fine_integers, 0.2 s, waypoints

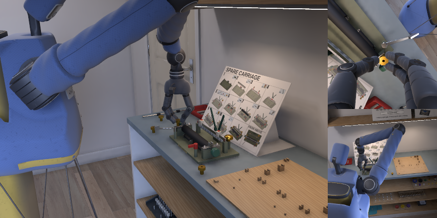R 586 -19 94, 0 1 -100, -85 53 0, 13, tips 0 -19 176, 15 16 178, -15 17 178. Base. Camera 323 -1454 597, 13 94 -30, 99 -15 -5
58604,-1890,9381,-15240,27407,87,1298,0,-1861,17600,1517,1626,17762,-1517,1747,17772,0,0,0

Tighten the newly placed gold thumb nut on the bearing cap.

58525,-1934,9463,-9077,30013,87,30,0,-737,17192,1517,1048,17557,-1517,958,17489,2,1,0
